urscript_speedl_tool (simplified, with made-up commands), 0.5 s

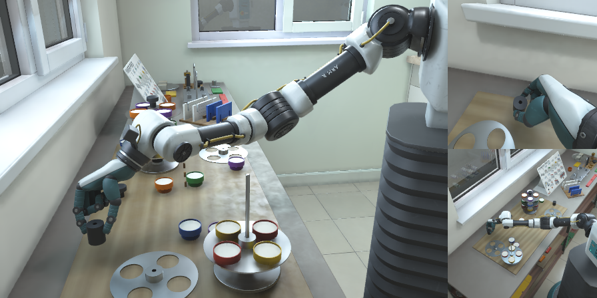R -257 414 654, -2 86 -50, -100 0 4, 16, tips 15 24 124, 15 65 125, 7 45 63, -10 42 56, -22 41 51. Base. Camera 504, 0 36 93, 100 1 0

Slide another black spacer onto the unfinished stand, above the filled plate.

speedl(in_tool([0.089, -0.190, -0.126, 0.06, 0.01, -0.10]), a=5)
rq_move(252)
set_thumb([0.000, 0.000, 0.000])
set_index([0.000, 0.000, 0.000])
set_middle([0.000, 0.000, 0.000])
set_ring([0.000, 0.000, 0.000])
set_little([0.000, 0.000, 0.000])
set_base([0.000, 0.000, 0.000])
